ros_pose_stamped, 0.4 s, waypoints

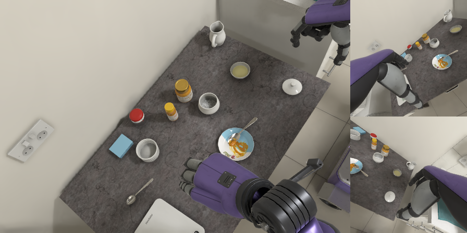R 673 77 975, -6 3 -100, 100 -4 -6, 88, tips 27 2 218, 27 156 220, 11 76 130, -17 70 116, -37 68 104. L 652 665 1007, -1 4 -100, -100 3 2, 168, tips 26 19 216, 37 -182 218, 7 -183 219, -22 -184 213, -49 -181 180. Camera 534 799 1886, 39 -24 -89, -77 -61 -18
right_pose: {position: {x: 0.6733, y: 0.0774, z: 0.9753}, orientation: {x: -0.720, y: -0.693, z: 0.009, w: 0.031}}
right_gripper: {position: 0.0879}
right_thumb: {thumb_x: 0.0266, thumb_y: 0.0018, thumb_z: 0.2176}
right_index: {index_x: 0.0267, index_y: 0.1558, index_z: 0.2195}
right_middle: {middle_x: 0.0106, middle_y: 0.0761, middle_z: 0.1300}
right_ring: {ring_x: -0.0174, ring_y: 0.0702, ring_z: 0.1158}
right_little: {little_x: -0.0371, little_y: 0.0681, little_z: 0.1044}
left_pose: {position: {x: 0.6521, y: 0.6655, z: 1.0065}, orientation: {x: -0.696, y: 0.718, z: 0.020, w: 0.009}}
left_gripper: {position: 0.1680}
left_thumb: {thumb_x: 0.0263, thumb_y: 0.0185, thumb_z: 0.2162}
left_index: {index_x: 0.0369, index_y: -0.1824, index_z: 0.2183}
left_middle: {middle_x: 0.0070, middle_y: -0.1830, middle_z: 0.2192}
left_ring: {ring_x: -0.0219, ring_y: -0.1839, ring_z: 0.2128}
left_little: {little_x: -0.0491, little_y: -0.1808, little_z: 0.1800}

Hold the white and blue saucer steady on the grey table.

right_pose: {position: {x: 0.6885, y: 0.1215, z: 0.9646}, orientation: {x: -0.738, y: -0.672, z: 0.007, w: 0.064}}
right_gripper: {position: 0.0643}
right_thumb: {thumb_x: 0.0265, thumb_y: 0.0189, thumb_z: 0.2178}
right_index: {index_x: 0.0267, index_y: 0.1381, index_z: 0.2196}
right_middle: {middle_x: 0.0106, middle_y: 0.0760, middle_z: 0.1299}
right_ring: {ring_x: -0.0176, ring_y: 0.0703, ring_z: 0.1161}
right_little: {little_x: -0.0366, little_y: 0.0680, little_z: 0.1042}
left_pose: {position: {x: 0.6700, y: 0.6280, z: 0.9701}, orientation: {x: -0.681, y: 0.731, z: 0.025, w: 0.029}}
